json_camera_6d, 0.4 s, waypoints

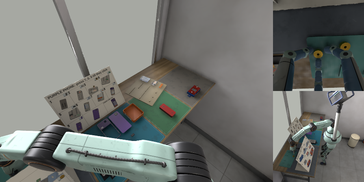R -553 402 647, 1 69 72, -99 12 -11, 34, tips 0 -25 147, 22 12 147, -22 13 147. Base. Camera 768, 0 -69 -72
{"arm": {"position": [-0.553, 0.402, 0.647], "rotation": [0.164, 0.712, -0.683, -0.987, 0.123, -0.108], "gripper": 0.034, "thumb": [0.000, -0.025, 0.147], "index": [0.022, 0.012, 0.147], "middle": [-0.022, 0.013, 0.147]}, "base": [0.000, 0.000, 0.000]}

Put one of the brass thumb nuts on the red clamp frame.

{"arm": {"position": [-0.553, 0.402, 0.647], "rotation": [0.164, 0.712, -0.683, -0.987, 0.123, -0.108], "gripper": 0.007, "thumb": [0.000, -0.014, 0.147], "index": [0.015, 0.009, 0.147], "middle": [-0.015, 0.009, 0.147]}, "base": [0.000, 0.000, 0.000]}
